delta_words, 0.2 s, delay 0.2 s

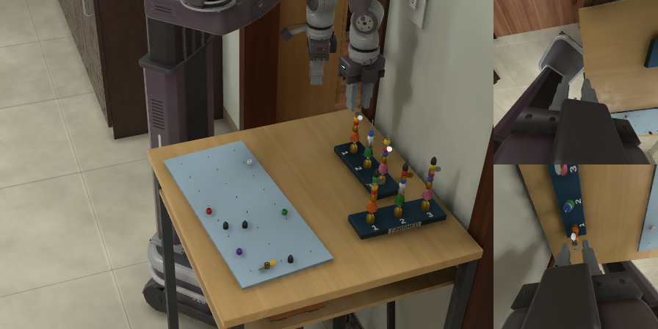R 269 978 1541, 0 100 0, -93 0 -38, 26. L 188 1030 1751, -1 100 1, 2 1 -100, 26. Camera 1937, 0 60 80, 100 -1 0

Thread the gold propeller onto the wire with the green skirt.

R left 37 up 47 near 68 cw 8 L left 1 tipaway 0
